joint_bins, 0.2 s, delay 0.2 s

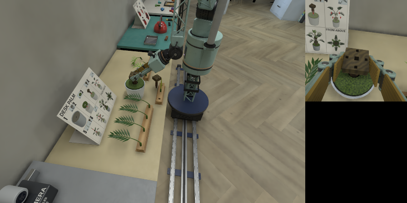R joints -69 50 131 -112 50 1, 487 528 920, 77 0 -64, 0 -100 -1, 61. Torso joints 193. Base. Camera 229 1385 1583, 10 -68 -72, -99 -17 2

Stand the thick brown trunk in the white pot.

128 128 128 128 128 128 75 128 128 128 128
